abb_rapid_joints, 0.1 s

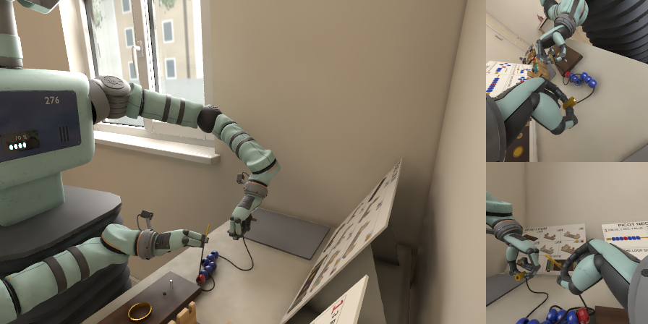R joints 25 10 -70 93 -48 -70 156, 417 107 892, 63 65 -41, 75 -39 54, 0, tips 15 32 91, 16 42 92, 6 38 52. L joints 61 56 -73 81 137 -70 -63, 468 203 860, 0 1 -100, 22 98 1, 1, tips 15 -29 90, 16 -48 90, 5 -37 55. Torso joints 291. Base. Camera 686 -384 1242, -33 91 -27, 94 34 0
T_ROB_R: MoveAbsJ [25.0,9.7,-69.7,93.3,-48.4,-69.7,156.1], vmax, fine, tool0;
T_ROB_R: g_MoveTo 0.0;
T_ROB_R: Set_thumb [15.4,31.8,90.7];
T_ROB_R: Set_index [16.0,42.1,92.1];
T_ROB_R: Set_middle [5.6,38.0,52.4];
T_ROB_L: MoveAbsJ [61.0,56.4,-73.3,80.8,137.4,-69.6,-63.1], vmax, fine, tool0;
T_ROB_L: g_MoveTo 0.7;
T_ROB_L: Set_thumb [14.7,-29.1,89.7];
T_ROB_L: Set_index [15.6,-48.3,90.2];
T_ROB_L: Set_middle [5.4,-36.5,55.4];
Set_torso [291.4];
Set_base [0.0,0.0,0.0];

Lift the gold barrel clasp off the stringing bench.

T_ROB_R: MoveAbsJ [25.0,9.7,-69.7,93.3,-48.3,-69.8,156.0], vmax, fine, tool0;
T_ROB_R: Set_thumb [19.6,52.6,76.5];
T_ROB_R: Set_index [21.3,23.1,75.0];
T_ROB_R: Set_middle [5.6,38.0,52.3];
T_ROB_L: MoveAbsJ [63.4,62.8,-71.3,87.5,139.5,-69.5,-56.4], vmax, fine, tool0;
T_ROB_L: g_MoveTo 0.0;
T_ROB_L: Set_thumb [17.7,-47.1,77.7];
T_ROB_L: Set_index [19.3,-33.1,81.0];
T_ROB_L: Set_middle [5.4,-36.5,53.4];
